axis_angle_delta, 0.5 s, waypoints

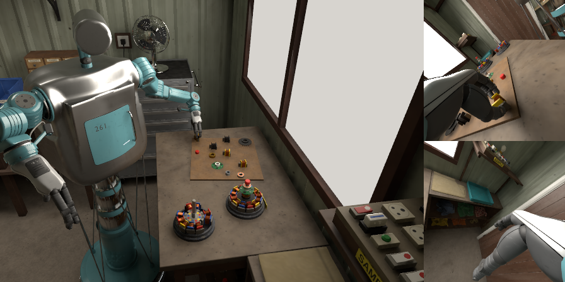R 451 -374 437, 0 0 -100, 100 0 0, 96, tips 15 -12 123, 21 106 124, 4 106 125. L 64 575 44, 25 -18 -95, -79 53 -31, 29, tips 15 -26 124, 24 -71 125, 6 -70 125. Base. Camera 1038 -567 960, -51 67 -54, 79 62 2

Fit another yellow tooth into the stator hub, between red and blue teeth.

right position: 0.0 0.0 0.0
left position: 1.2 -1.8 1.4; rotation: 0.43 0.73 0.53 2.5; gripper: 1.4; thumb: 0.1 -1.3 -0.4; index: -0.1 0.9 -0.2; middle: -0.1 0.8 -0.1
base: 0.0 0.0 0.0
